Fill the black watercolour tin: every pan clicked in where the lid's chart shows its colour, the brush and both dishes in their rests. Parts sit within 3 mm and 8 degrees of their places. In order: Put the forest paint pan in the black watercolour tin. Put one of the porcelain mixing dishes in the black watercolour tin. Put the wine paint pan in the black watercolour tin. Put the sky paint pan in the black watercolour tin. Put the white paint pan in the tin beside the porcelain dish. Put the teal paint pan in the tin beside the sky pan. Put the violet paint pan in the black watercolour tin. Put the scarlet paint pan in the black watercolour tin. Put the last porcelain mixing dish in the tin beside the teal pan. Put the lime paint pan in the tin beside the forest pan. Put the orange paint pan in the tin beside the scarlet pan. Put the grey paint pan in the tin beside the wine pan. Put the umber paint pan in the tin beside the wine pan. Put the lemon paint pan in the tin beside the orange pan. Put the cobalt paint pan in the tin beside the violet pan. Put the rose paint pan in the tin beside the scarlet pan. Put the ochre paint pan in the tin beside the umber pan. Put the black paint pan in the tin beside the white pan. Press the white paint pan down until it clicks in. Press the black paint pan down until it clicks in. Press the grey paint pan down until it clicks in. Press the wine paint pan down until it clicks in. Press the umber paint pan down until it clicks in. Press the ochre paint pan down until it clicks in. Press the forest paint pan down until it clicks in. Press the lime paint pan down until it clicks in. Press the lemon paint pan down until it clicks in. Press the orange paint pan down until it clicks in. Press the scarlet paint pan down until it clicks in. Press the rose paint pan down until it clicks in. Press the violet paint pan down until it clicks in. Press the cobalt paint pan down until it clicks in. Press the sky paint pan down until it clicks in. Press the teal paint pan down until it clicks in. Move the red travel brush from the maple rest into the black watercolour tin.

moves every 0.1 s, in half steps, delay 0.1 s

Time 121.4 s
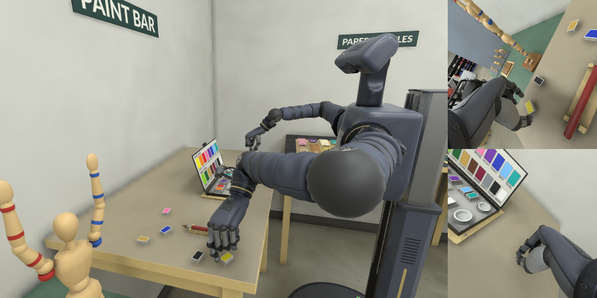C517 R538589548495600500401495509000t514537623i519548625m506544568r490541561l479540555e641538574 L501598369509598484570505571027t515482624i515424626m507457574r490460566l479461560e542531321

Ri499502500 L500520500t500495500i500507500
Rt501504500 L500514500t500496500i500507499
L500508500t500496500i500507500
Ri500502500 Lt500496500i500506500
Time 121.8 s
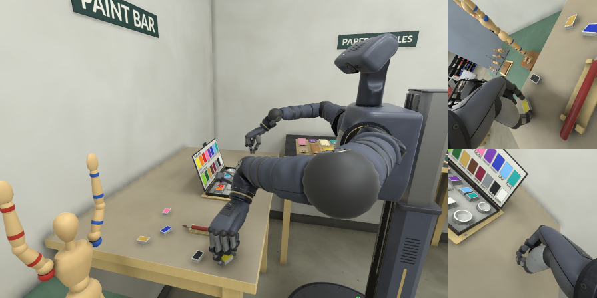C517 R538589548495600500401495509000t514537623i518548625m506544568r490541561l479540555e641538574 L502602369509598484570505571017t515477625i515433626m507457574r490460566l479461560e541532322

Rt501503499i500502500 Lt500498499i500503499
Ri500502500 Lt501494498i501507497m500500498r500500498l500500498
Ri500502500 L500502500t501493498m500500497r500500497l501500497
Ri500502500 L500496500t501492499m500500497r500500497
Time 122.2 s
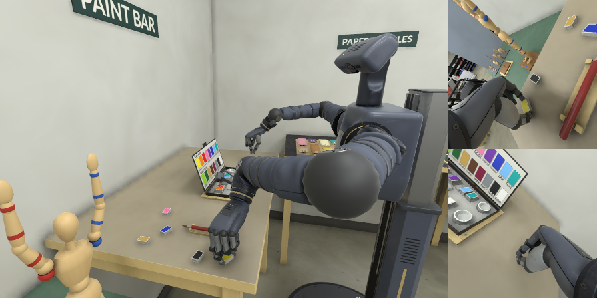C517 R538589548495600500401495509000t514537624i518548625m506544568r490541561l479540555e641538574 L502602369509598484570505571016t515477624i515436625m507457573r490460565l478461559e541532322

Ri500502500 L501488502500502500500t501492499i501506499m500500497r500500497l501499497
Ri500502500 L499472510500504500500i501505499m500500497r500500497
Ri500502500 L499462524500508500500t500495499i500504499m500500497l500500498
Ri500502500 L498468553500518500500r500499498l500499498
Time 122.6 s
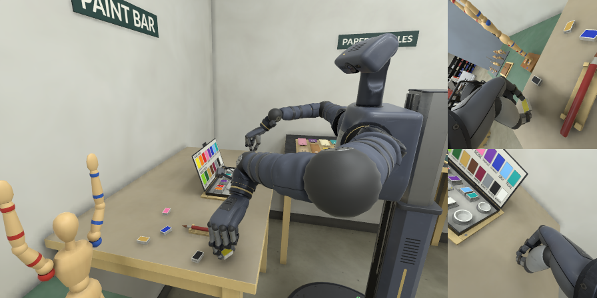C517 R538589548495600500401495509000t514538623i518548625m506544568r490541561l479540555e641538574 L501597371509598484571505570015t515476624i515435625m507456569r490460561l479460555e541531322

Ri500502500 L494478581500530500500l500499499
Ri500502500 L490490605500536500500i501505499
Ri500502500 L491498618500540500500
Ri500502500 L492500623500542500500e442472588
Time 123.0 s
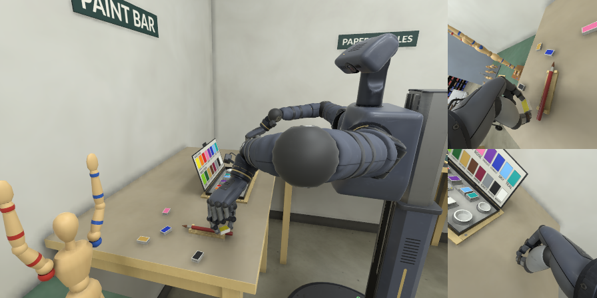C517 R538589548495600500401495509000t514538623i519548625m506544568r490541561l479540555e640538574 L499594390505598482586505551015t515476624i515435625m507456567r490459560l479459554e531525332

Ri500502500 L491498621500544500500e452474589
Ri500502500 L491498621502544499500e459482586
Ri500502500 L491500621503542501500t501494499i501506499e466488585
Ri500502500 L491500621503542501500i501507499e472492583
